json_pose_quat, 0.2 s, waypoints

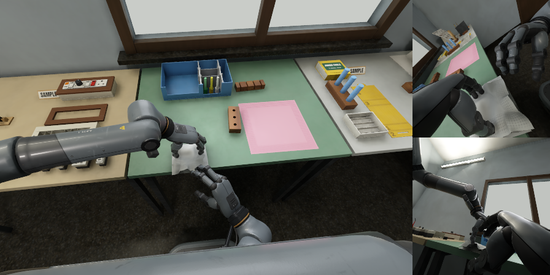R 332 0 806, 60 70 -40, 55 1 84, 64, tips 17 6 124, 27 87 125, 6 87 124, -13 40 67. L 450 25 799, -1 3 -100, -19 98 3, 65, tips 16 -6 124, 27 -87 125, 6 -87 125, -13 -40 67. Base. Camera 120 -7 1363, 56 -5 -82, -9 -100 0
{"right": {"position": [0.332, 0.000, 0.806], "rotation": [0.077, 0.449, 0.706, 0.543], "gripper": 0.064, "thumb": [0.017, 0.006, 0.124], "index": [0.027, 0.087, 0.125], "middle": [0.006, 0.087, 0.124], "ring": [-0.013, 0.040, 0.067]}, "left": {"position": [0.450, 0.025, 0.799], "rotation": [0.004, 0.097, -0.995, -0.015], "gripper": 0.065, "thumb": [0.016, -0.006, 0.124], "index": [0.027, -0.087, 0.125], "middle": [0.006, -0.087, 0.125], "ring": [-0.013, -0.040, 0.067]}, "base": [0.000, 0.000, 0.000]}

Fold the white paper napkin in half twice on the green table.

{"right": {"position": [0.335, 0.002, 0.807], "rotation": [0.077, 0.451, 0.706, 0.541], "thumb": [0.017, 0.007, 0.124], "index": [0.027, 0.086, 0.125]}, "left": {"position": [0.464, 0.026, 0.797], "rotation": [0.006, 0.097, -0.995, -0.019], "middle": [0.006, -0.088, 0.125]}, "base": [0.000, 0.000, 0.001]}
